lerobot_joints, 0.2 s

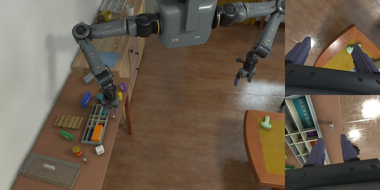R joints 76 95 -102 117 -66 -11 128, 284 -494 773, 0 -1 -100, 31 95 0, 37. L joints 66 97 -108 136 -56 -27 129, 187 399 746, 0 0 -100, -14 99 0, 94. Torso joints 580. Base. Camera 1256 -470 1974, -66 11 -74, 19 98 -2
{"right_j1.pos": 76.4, "right_j2.pos": 94.6, "right_j3.pos": -102.2, "right_j4.pos": 117.1, "right_j5.pos": -66.3, "right_j6.pos": -10.8, "right_j7.pos": 128.3, "right_grip.pos": 40, "left_j1.pos": 65.7, "left_j2.pos": 97.0, "left_j3.pos": -108.0, "left_j4.pos": 136.5, "left_j5.pos": -56.1, "left_j6.pos": -26.7, "left_j7.pos": 128.8, "left_grip.pos": 100, "t1.pos": 580.2, "forward.pos": 0.0, "left.pos": 0.0, "turn_left.pos": 0.0}

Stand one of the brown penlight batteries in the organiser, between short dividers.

{"right_j1.pos": 73.9, "right_j2.pos": 93.7, "right_j3.pos": -104.3, "right_j4.pos": 117.3, "right_j5.pos": -62.1, "right_j6.pos": -12.5, "right_j7.pos": 128.4, "right_grip.pos": 40, "left_j1.pos": 65.7, "left_j2.pos": 97.0, "left_j3.pos": -108.0, "left_j4.pos": 136.5, "left_j5.pos": -56.0, "left_j6.pos": -26.7, "left_j7.pos": 128.8, "left_grip.pos": 100, "t1.pos": 580.3, "forward.pos": 0.0, "left.pos": 0.0, "turn_left.pos": 0.0}
